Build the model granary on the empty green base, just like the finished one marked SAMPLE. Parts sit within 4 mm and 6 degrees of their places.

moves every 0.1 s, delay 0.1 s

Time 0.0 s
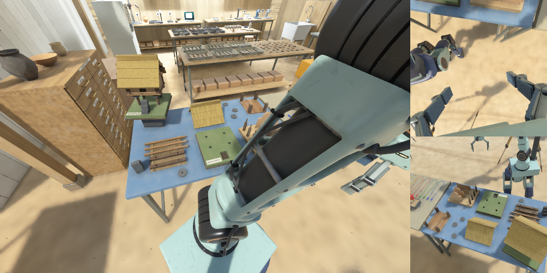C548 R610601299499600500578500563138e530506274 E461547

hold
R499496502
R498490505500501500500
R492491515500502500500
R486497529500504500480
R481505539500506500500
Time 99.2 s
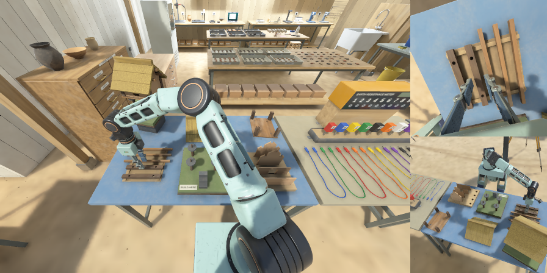C548 R412655344501600500500500600033e491551326 E500547

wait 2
R499505499499500500500
R498510498
R498515498
R499516498500499500500
R500514499
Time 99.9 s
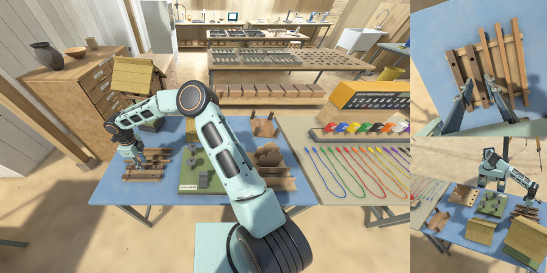C548 R412660343501600499500501600033e490554327 E500547

R500510500
R500506500
hold
hold
R500499500500500500467
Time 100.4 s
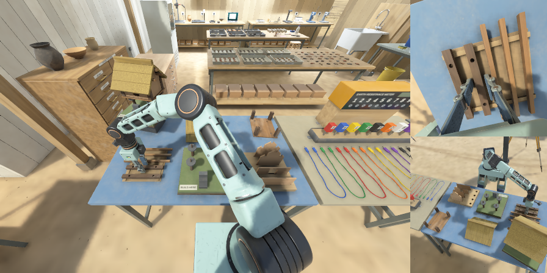C548 R412664343501600499499501600033e489555327 E500547

hold
hold
hold
hold
hold
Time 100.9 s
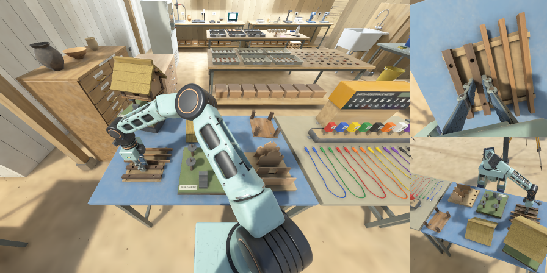C548 R412664343501600499499501600019e489555327 E500547

hold
hold
R501492500
R504483501
R515474504
R527470507e529478501
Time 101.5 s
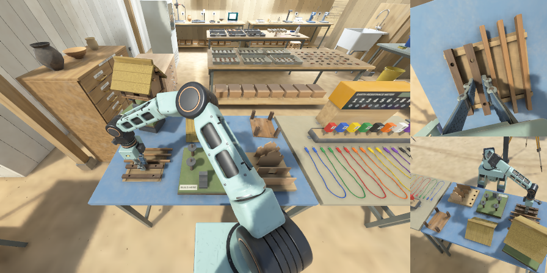C548 R413659344501600499499501600019e493550327 E500547

R537470509
R542472510
R545473510
R546475510
R547477510e539479491
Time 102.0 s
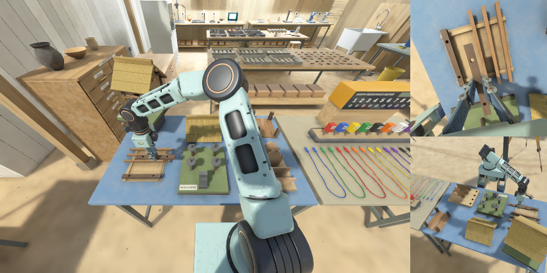C548 R435643349500600500499500600019e514536324 E500547

R547478511e539481489
R548480511500501499500e537482487
R549482511
R549485511
R549488511
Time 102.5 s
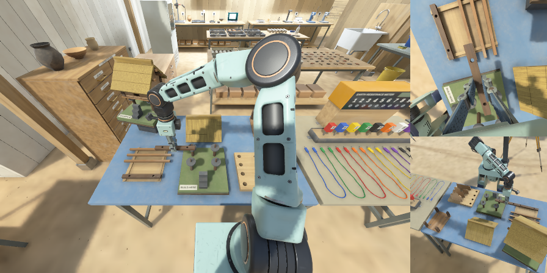C548 R461632355500600500500500600019e534526316 E500547

R550489511
R550490511e531492483
R545496510e527496487
R537504508e520499492
R521512505e510502499
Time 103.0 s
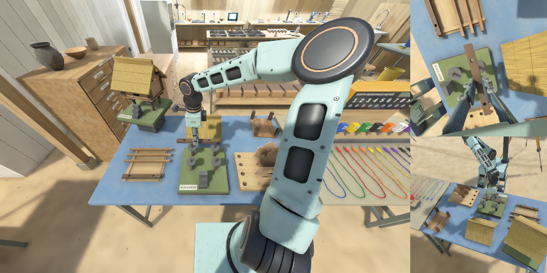C548 R487628361500600500500500600019e549522308 E500547

R509515502e503504504
R502512501501500499500e500504504
R500507500e500502502
R500503500e500501501
hold
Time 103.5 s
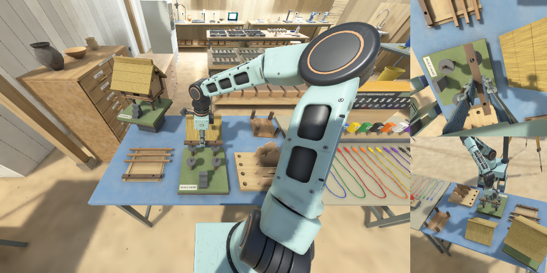C548 R491633362501600500500500600019e550524310 E500547

hold
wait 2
R500501501499500500500
R500502502
hold
R499502500
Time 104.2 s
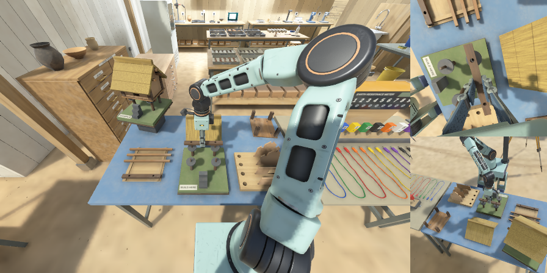C548 R491634362501600499500501600019e550525311 E500547

R499504500
R500508500
R501512500
R500514500
R500512500
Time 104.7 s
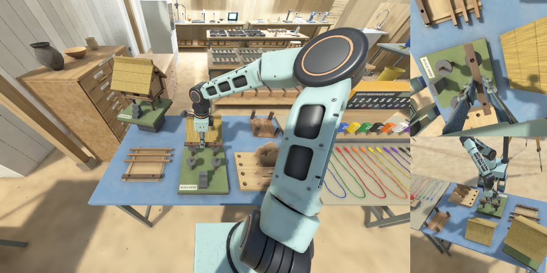C548 R491638362501600499500501600019e550526313 E500547

R500508500
R500504500
hold
hold
hold
R501502500500500500513
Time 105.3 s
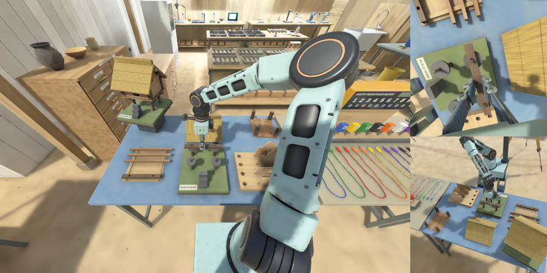C548 R491641362501600500500500600019e550527314 E500547

hold
hold
hold
hold
hold
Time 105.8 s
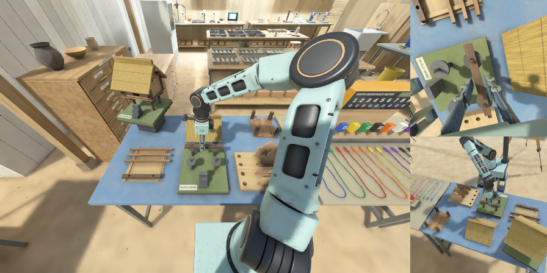C548 R491641362500600499500501600032e550527314 E500547

R500492500
R499483500
R494475498
R487474495
R475482490
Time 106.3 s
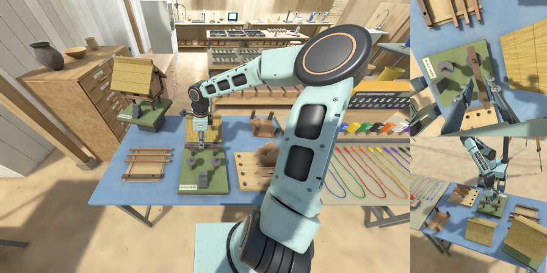C548 R489633362500600500500500600032e549525311 E500547

R462492485
R457498484e478502509
R458501484
R457505483
R456509483
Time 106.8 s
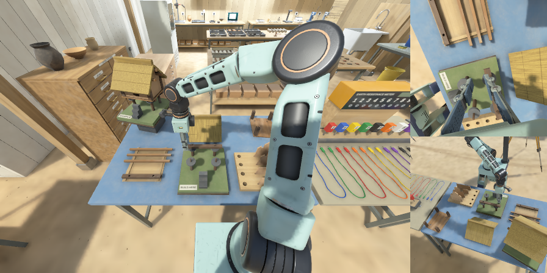C548 R466631352501600500500500600032e536524314 E500547

R455512483
R455513482
R453513481e468514513
R453514482500500501500e467516512
R453514482
